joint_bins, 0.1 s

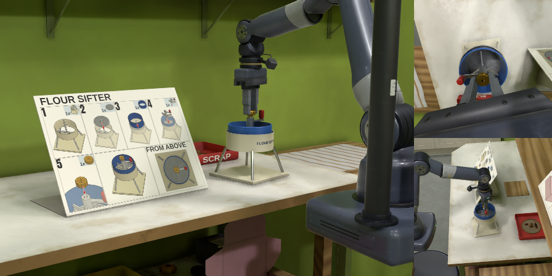R joints -12 28 76 0 76 166, 513 98 197, -1 0 -100, -44 90 0, 28. Torso joints 494. Base. Camera -968 1071 408, 86 -48 -16, -49 -87 1

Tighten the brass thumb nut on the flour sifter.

128 128 128 128 128 128 1 128 128 128 128
